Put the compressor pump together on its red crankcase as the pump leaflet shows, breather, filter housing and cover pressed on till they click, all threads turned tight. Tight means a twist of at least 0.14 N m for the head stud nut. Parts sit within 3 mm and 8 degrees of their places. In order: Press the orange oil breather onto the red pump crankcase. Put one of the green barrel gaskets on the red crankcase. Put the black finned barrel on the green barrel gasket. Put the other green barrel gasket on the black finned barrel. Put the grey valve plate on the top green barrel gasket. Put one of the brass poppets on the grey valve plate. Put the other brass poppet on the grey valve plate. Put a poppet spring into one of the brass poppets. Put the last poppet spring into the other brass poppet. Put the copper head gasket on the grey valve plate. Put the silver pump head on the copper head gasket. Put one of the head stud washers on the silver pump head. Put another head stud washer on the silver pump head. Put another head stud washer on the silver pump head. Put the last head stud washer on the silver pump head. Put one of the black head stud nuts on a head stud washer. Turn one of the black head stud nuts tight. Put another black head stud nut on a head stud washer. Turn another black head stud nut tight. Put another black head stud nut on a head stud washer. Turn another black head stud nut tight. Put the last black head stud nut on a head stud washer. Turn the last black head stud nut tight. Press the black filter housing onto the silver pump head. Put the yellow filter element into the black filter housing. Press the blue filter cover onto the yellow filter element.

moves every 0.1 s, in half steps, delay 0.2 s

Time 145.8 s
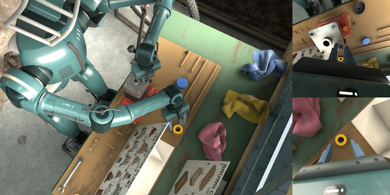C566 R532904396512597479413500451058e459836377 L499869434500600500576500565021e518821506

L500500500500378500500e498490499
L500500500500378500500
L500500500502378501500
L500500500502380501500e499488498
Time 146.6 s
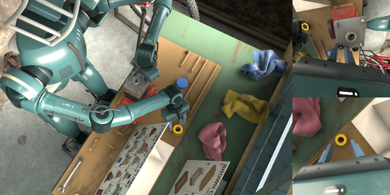C566 R533904396512597479413500451058e459836377 L499869434500600500423500564021e518817506

L500500500500380500500
L500500500500378500500
L502500501500378500500e497484503
L500500500500378500500
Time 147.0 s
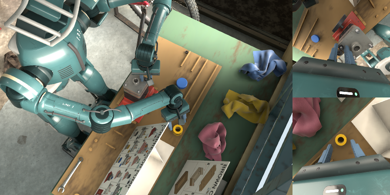C566 R532904396512597479413500451058e459836377 L499869434500600500402500483021e517815506

L500498500500378500500
L500500500500378500500e498486501
L500500500500380500500
L500500500500380500500
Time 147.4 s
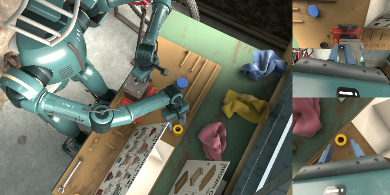C566 R532904396512597479413500451058e459836377 L499869434500600500450500413021e517811507

L500500500500388500479e496486501
L500500500500430500500
L500500500500476500500
L499500504500500500500
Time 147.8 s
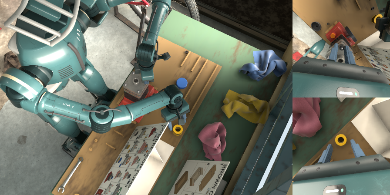C566 R533904396512597479413500451058e459836377 L499869434499600500528500404016e516809506

hold
hold
hold
hold
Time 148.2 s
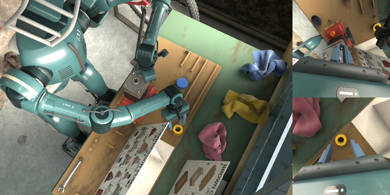C566 R533904396512597479413500451058e459836377 L499869434500600499531500405012e516809507

L499500504500550500500
L499500504500598500500
L499500504500622500500e502512499
L499500504502624499500
L499500504502624499500
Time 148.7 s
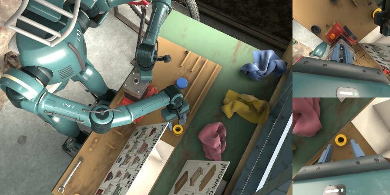C566 R533904396512597479413500451058e459836377 L499869433499600499478499402012e517811507

L499500504502624501500
L499500504502622501500e502512499
L499500504502624501500
L501500504502624501500
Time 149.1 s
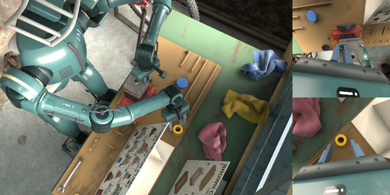C566 R533904396512597479413500451058e459836377 L499869433500600499412500453012e517814506

L501498504500624500500e501510502
L501498504500624500500
L501498504500624500500
L501498504501622498500e501506502
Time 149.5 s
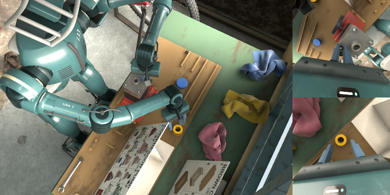C566 R532904396512597479413500451058e459836377 L499869433500600499407500538012e518816506

L501498504501624498500
L501498504501624498500
L501498504502622501500
L501498504502624501500e502510501
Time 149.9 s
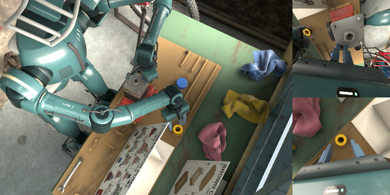C566 R533904396512597479413500451058e459836377 L499869433500600499468501595012e518818506

L501498502500624500500
L501498502500624500500
L501498502500626500500e501508498
L501498502500624500500
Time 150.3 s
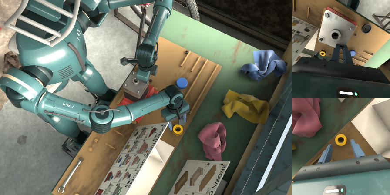C566 R533904396512597479413500451058e459836377 L499869434499600500552500586012e518821506

L501498502500624500500
L501498502500622500500e500504500
L499498502500612500510
L499498502500570500509
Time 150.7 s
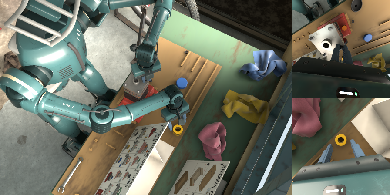C566 R533904396512597479413500451058e459836377 L499869434500600500599500515012e518822506

L500500500500516500500
L502500501500452500500
L500500500500406500500e499492502
L500500500500382500500
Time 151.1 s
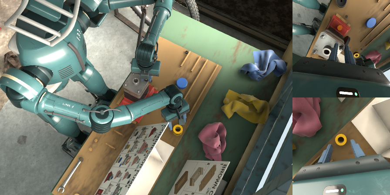C566 R533904396512597479413500451058e459836377 L499869434500600500600500498021e519823506

L500500500500380500500
L500500500500378500500e499488504
L500500500500380500500
L500500500500378500500
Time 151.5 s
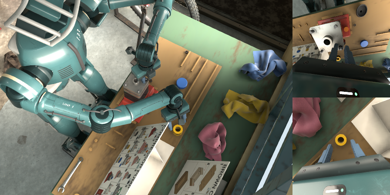C566 R533904396512597479413500451058e459836377 L499869434500600500568500574021e518821506

L500500500500378500500
L500500500500380500500e498486499
L500500500500380500500
L500500500502378501500
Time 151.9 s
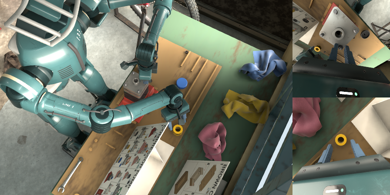C566 R533904396512597479413500451058e459836377 L499869434500600499488500599021e518819507

L500500500502378501500e498486499
L500500500500378500500
L500498500501380498500
L500500500500378500500
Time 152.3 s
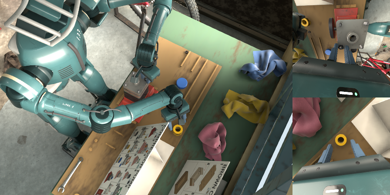C566 R533904396512597479413500451058e459836377 L499869434500600500416500555021e518816507

L500500500500380500500e498486501
L500500500500378500500
L500498500500378500500
L500500500500378500500e498486501
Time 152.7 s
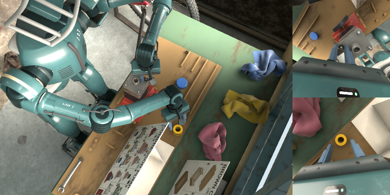C566 R533904396512597479413500451058e459836377 L499869434500600500404500472021e517814507

L500500500500378500500
L500500500500380500500
L500500500500380500500e498488501
L502500501500378500500
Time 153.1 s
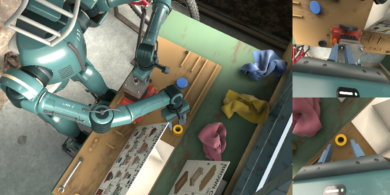C566 R532904396512597479413500451058e459836377 L499869434500600500459500409021e517812507

L500500500500386500479e496482501
L500500500500430500500
L500500500500478500500
hold
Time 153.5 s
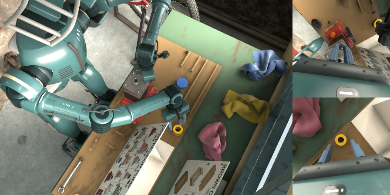C566 R532904396512597479413500451058e459836377 L499869434500600500531500405014e516809506

hold
hold
L499500504500550500500
L499500504500596500500
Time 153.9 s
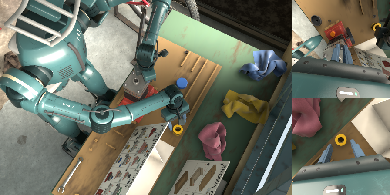C566 R533904396512597479413500451058e459836377 L499869434500600500531500405012e516809507

L499500504502620501500
L499500504502620501500e502510499
L499500504500622500500
L499500504500620500500
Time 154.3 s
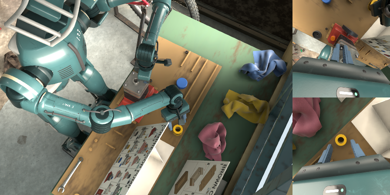C566 R533904396512597479413500451058e459836377 L499869433499600499459499409012e517812507

L499500504501620498500
L499500504502622499500e502508499
L501500504502622501500
L501500504502622501500
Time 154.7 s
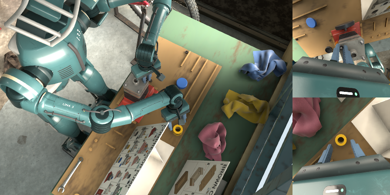C566 R533904396512597479413500451058e459836377 L499869433500600499404500470012e517814506

L501500504502622501500e502510501
L501500504501620498500
L501500504501620498500
L501500504500622500500
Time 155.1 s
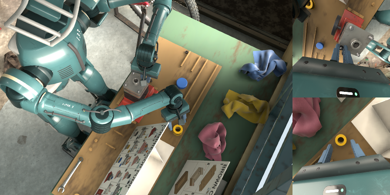C566 R532904396512597479413500451058e459836377 L499869433500600499415500552012e518817506

L501500504502622501500e501504498
L501498504501620498500
L501498504501620498500
L501498502500622500500
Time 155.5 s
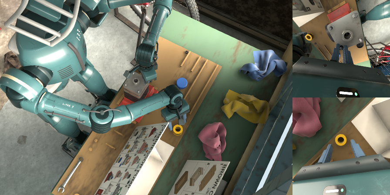C566 R532904396512597479413500451058e459836377 L499869434500600499482500598012e518818506

L501498502500622500500
L501498502500622500500e501508498
L501498502500622500500
L501498502500614500500
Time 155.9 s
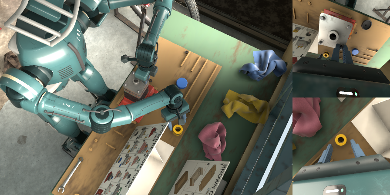C566 R533904396512597479413500451058e459836377 L499869434499600500562501578012e518821506

L501498502501574498500
L501498502501532498500
hold
hold
